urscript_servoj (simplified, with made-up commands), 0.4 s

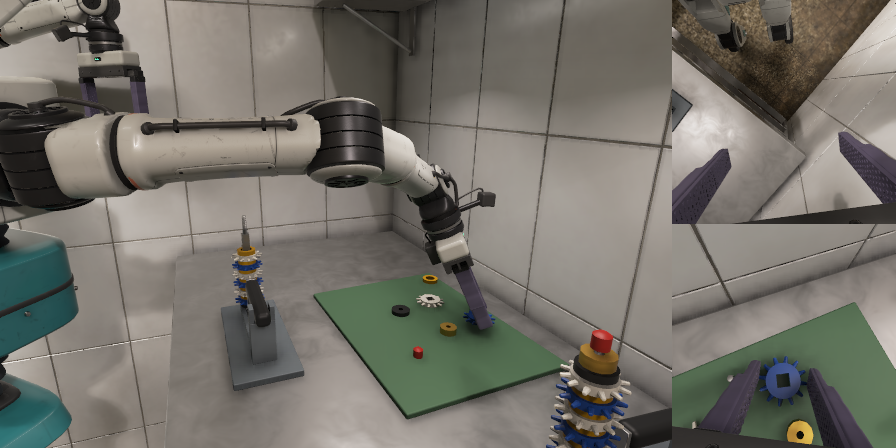R joints 99 67 -121 66 77 -65 -96, 496 -664 892, 10 -41 -91, -97 -22 0, 56. L joints 126 26 -94 87 122 -103 64, 428 107 1200, 0 0 -100, 0 100 0, 128. Torso joints 389. Base. Camera -247 -697 1272, 88 38 -29, 39 -92 -1
right: servoj([1.7219, 1.1630, -2.1189, 1.1519, 1.3385, -1.1308, -1.6819])
right: rq_move(143)
left: servoj([2.1996, 0.4545, -1.6439, 1.5209, 2.1310, -1.7964, 1.1121])
left: rq_move(0)
set_torso([0.389])
set_base([0.000, 0.000, 0.0000])

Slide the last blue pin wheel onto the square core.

right: servoj([1.8989, 1.2639, -2.0620, 1.4544, 1.2442, -1.3779, -1.6021])
right: rq_move(151)
set_base([0.000, 0.000, 0.0002])
